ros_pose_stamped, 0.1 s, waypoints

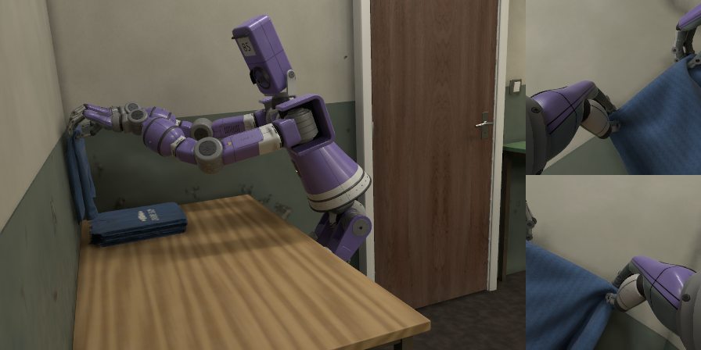R 849 -191 1220, 78 25 -58, 55 17 82, 2, tips 20 43 122, 20 61 126, 5 58 125, -12 54 121. L 809 19 1207, 82 -6 -57, -57 6 -82, 5, tips 16 -39 122, 21 -59 126, 4 -61 125, -13 -54 122. Base. Camera 442 1669 1361, -16 -96 -21, -98 17 -7
right_pose: {position: {x: 0.8490, y: -0.1914, z: 1.2200}, orientation: {x: 0.525, y: 0.715, z: 0.373, w: 0.270}}
right_gripper: {position: 0.0016}
right_thumb: {thumb_x: 0.0198, thumb_y: 0.0433, thumb_z: 0.1215}
right_index: {index_x: 0.0197, index_y: 0.0613, index_z: 0.1258}
right_middle: {middle_x: 0.0046, middle_y: 0.0584, middle_z: 0.1252}
right_ring: {ring_x: -0.0125, ring_y: 0.0538, ring_z: 0.1215}
left_pose: {position: {x: 0.8091, y: 0.0186, z: 1.2072}, orientation: {x: -0.598, y: 0.654, z: -0.338, w: 0.317}}
left_gripper: {position: 0.0055}
left_thumb: {thumb_x: 0.0159, thumb_y: -0.0394, thumb_z: 0.1223}
left_index: {index_x: 0.0207, index_y: -0.0592, index_z: 0.1256}
left_middle: {middle_x: 0.0043, middle_y: -0.0607, middle_z: 0.1247}
left_ring: {ring_x: -0.0126, ring_y: -0.0538, ring_z: 0.1219}
base: {forward: 0.0000, left: 0.0000, turn_left: 0.000}

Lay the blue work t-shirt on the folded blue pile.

right_pose: {position: {x: 0.8490, y: -0.1912, z: 1.2091}, orientation: {x: 0.534, y: 0.712, z: 0.363, w: 0.275}}
right_gripper: {position: 0.0000}
right_thumb: {thumb_x: 0.0183, thumb_y: 0.0599, thumb_z: 0.1139}
right_index: {index_x: 0.0198, index_y: 0.0445, index_z: 0.1195}
right_middle: {middle_x: 0.0043, middle_y: 0.0510, middle_z: 0.1212}
right_ring: {ring_x: -0.0121, ring_y: 0.0539, ring_z: 0.1219}
left_pose: {position: {x: 0.8100, y: 0.0182, z: 1.1962}, orientation: {x: -0.597, y: 0.654, z: -0.339, w: 0.317}}
left_gripper: {position: 0.0000}
left_thumb: {thumb_x: 0.0176, thumb_y: -0.0576, thumb_z: 0.1143}
left_index: {index_x: 0.0200, index_y: -0.0440, index_z: 0.1195}
left_middle: {middle_x: 0.0044, middle_y: -0.0550, middle_z: 0.1220}
left_ring: {ring_x: -0.0126, ring_y: -0.0537, ring_z: 0.1220}
base: {forward: 0.0003, left: -0.0002, turn_left: 0.000}
